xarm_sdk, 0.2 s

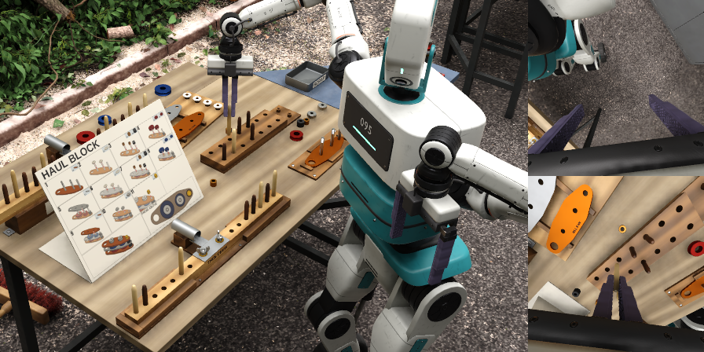R 248 -557 133, 8 20 -98, -93 37 0, 10. L 204 312 322, 0 0 -100, 0 100 0, 128. Base. Camera 942 1140 1319, -34 -71 -61, -91 40 5
right.set_servo_cartesian([247.9, -556.8, 132.9, -179.9, 12.1, -111.4])
right.set_gripper_position(68)
left.set_servo_cartesian([203.6, 312.5, 321.9, 180.0, 0.0, -180.0])
left.set_gripper_position(850)
base.move(0.0, 0.0, 0.0)

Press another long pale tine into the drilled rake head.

right.set_servo_cartesian([276.8, -528.6, 171.0, -179.6, 14.1, -110.7])
right.set_gripper_position(0)
left.set_servo_cartesian([203.8, 312.4, 322.1, 180.0, 0.0, -180.0])
base.move(-0.1, 0.0, 0.0)
